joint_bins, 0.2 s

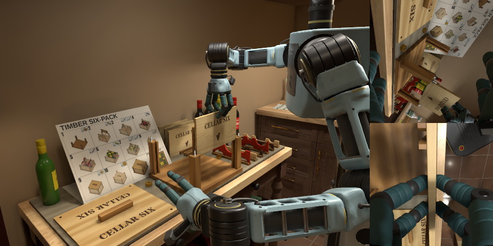R joints 83 38 -80 125 89 -98 -64, 349 -82 288, -1 0 -100, -87 50 1, 1, tips 19 -8 130, 19 9 130, -19 9 130, -19 -8 130. L joints -24 19 35 104 -81 79 -60, 391 333 171, 61 -73 -32, 49 3 87, 112, tips 19 66 131, 19 -66 131, -19 -66 131, -19 66 131. Torso joints 863. Base. Camera 222 889 533, 25 -93 -27, -97 -25 -3

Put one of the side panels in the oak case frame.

120 129 120 128 116 135 126 0 128 128 128 128 128 128 128 128 128 128 128 128 128 128 128 128 128 128 128 255 128 128 128 128 128 128 128 128 128 128 128 128 128 128 128 128
